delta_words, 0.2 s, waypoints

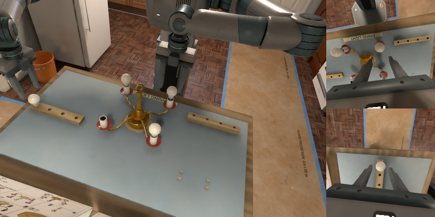R -465 644 643, 0 100 0, 37 0 93, 62. L 86 550 628, 0 100 -1, 96 0 -29, 62. Base. Camera 757, 8 73 68, 99 -10 0

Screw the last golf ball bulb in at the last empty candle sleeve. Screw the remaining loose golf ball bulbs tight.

R right 0 L right 5 down 3 away 16 tipaway 1 ccw 19 B500500500
